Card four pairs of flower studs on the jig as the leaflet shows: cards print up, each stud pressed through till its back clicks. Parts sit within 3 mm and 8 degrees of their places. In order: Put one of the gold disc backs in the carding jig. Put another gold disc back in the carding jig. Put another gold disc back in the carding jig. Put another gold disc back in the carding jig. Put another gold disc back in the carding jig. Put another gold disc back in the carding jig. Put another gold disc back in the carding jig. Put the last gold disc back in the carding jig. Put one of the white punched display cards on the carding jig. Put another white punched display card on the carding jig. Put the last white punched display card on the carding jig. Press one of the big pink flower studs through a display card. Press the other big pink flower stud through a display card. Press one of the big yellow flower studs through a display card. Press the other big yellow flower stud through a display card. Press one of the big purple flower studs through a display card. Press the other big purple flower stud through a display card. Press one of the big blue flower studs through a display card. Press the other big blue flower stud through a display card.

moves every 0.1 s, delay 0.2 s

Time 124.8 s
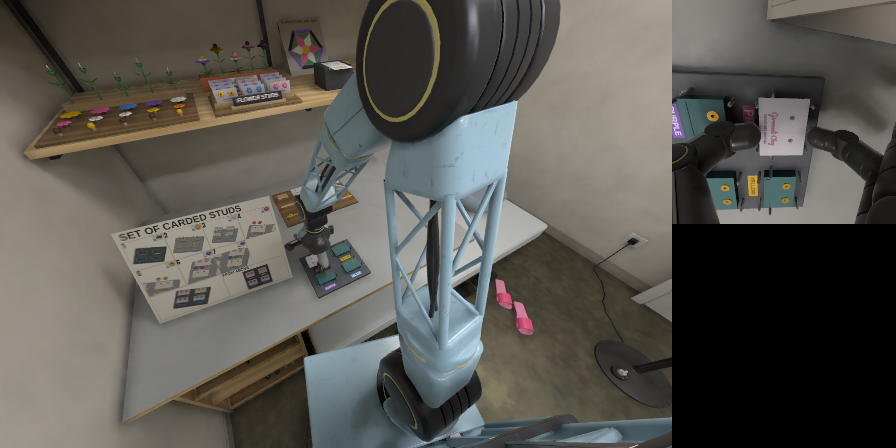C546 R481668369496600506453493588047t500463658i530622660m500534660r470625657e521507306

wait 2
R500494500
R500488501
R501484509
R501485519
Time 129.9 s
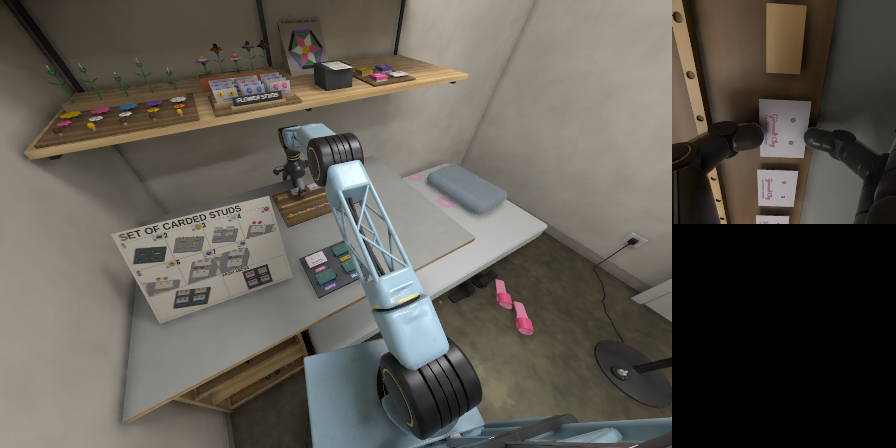C546 R454670475500600500454500589039t500468657i530618663m500530659r470618662e498569373

Rt500502500i500496502r500495503
R500500500r500499500
Ri500499501r500499501
R500499500t500501500i500502499m500499500r500501499
R500498500t500500499i500504497r500502499
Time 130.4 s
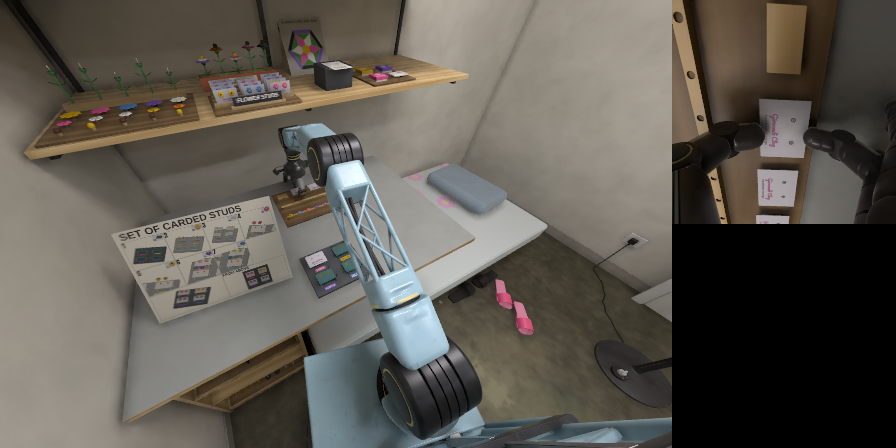C546 R454670475500600500454500589037t500469658i530609668m500529659r470611667e498569373

R500496500i500504497r500504497
R500494500t500499500i500506496r500505496
R501492499i500505496r500505496
R503493496i500504497r500504497
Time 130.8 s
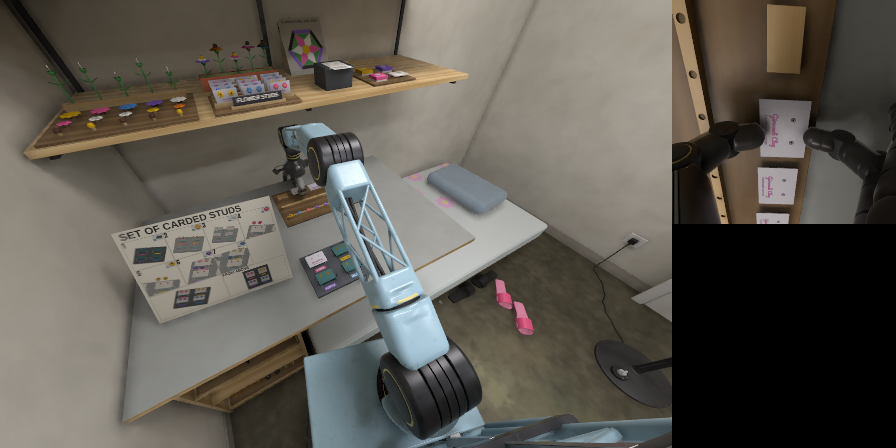C546 R454669475500600500454500589037t500469657i530613666m500529659r470614666e498569372

R505494491i500503497r500504497
R509494484r500503498
R514494476i500502498m500500501r500502498
R519493469i500502499
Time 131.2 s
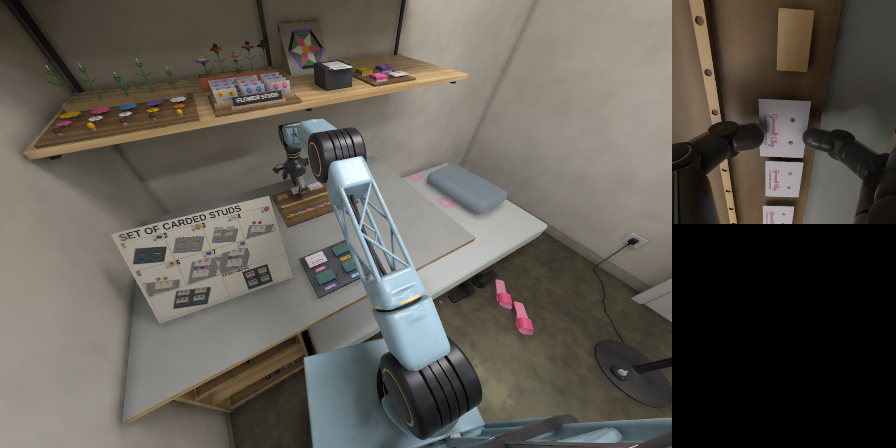C546 R455667472500600500454500589037t500468658i530618662m500529659r470619662e499565371

R522493462501500501500i500502499r500501499
R524493457
R526493455
R526496455i500501499
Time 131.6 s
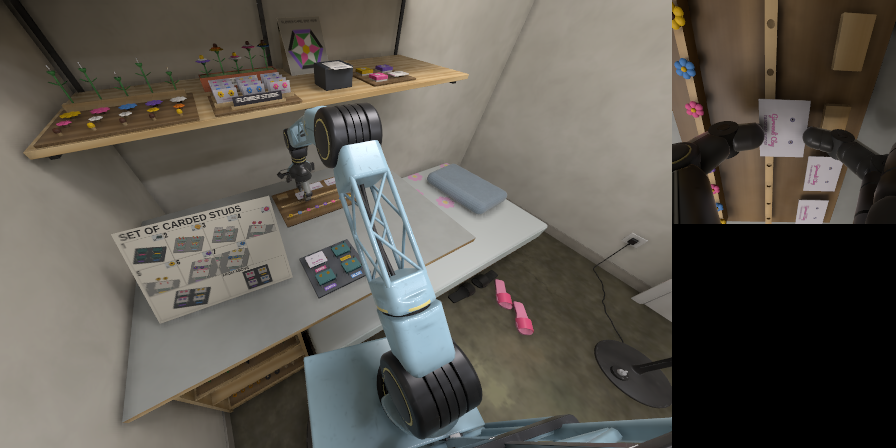C546 R463664457499600502454498589037t500468658i530622660m500529660r470621660e504549362

R526497455500500500500
R525498454
R525499454
R526499455
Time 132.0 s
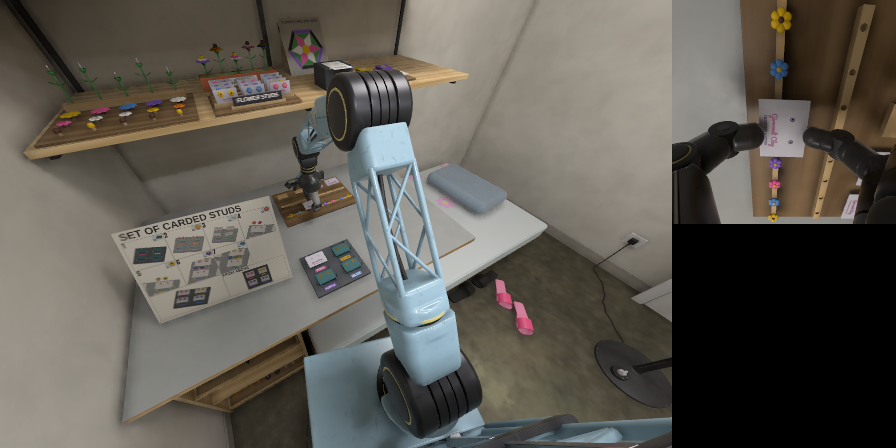C546 R475663435498600503453496588037t500468658i530622659m500529660r470621660e513529345

R526499455500500500500i500499500
R525499454
R525499454
R526498455
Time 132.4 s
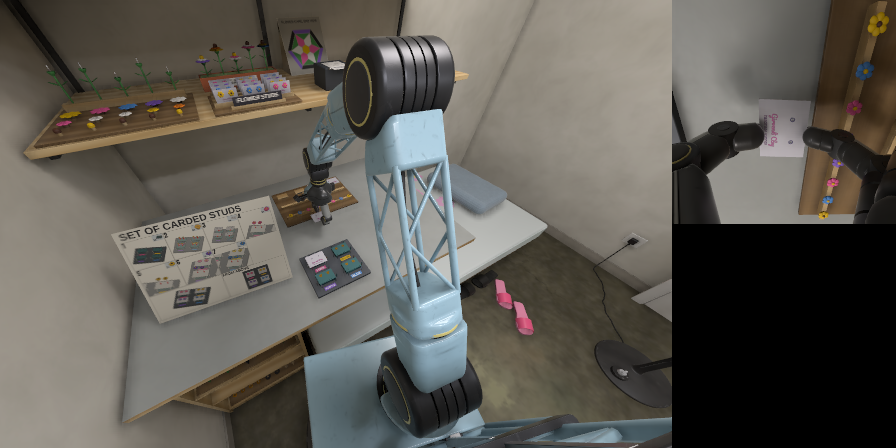C546 R484663418498600504453495588037t500468658i530621660m500529660r470621660e518521335

R526498455500500500500i500501500r500501500
R525497456
R523498458
R520499464
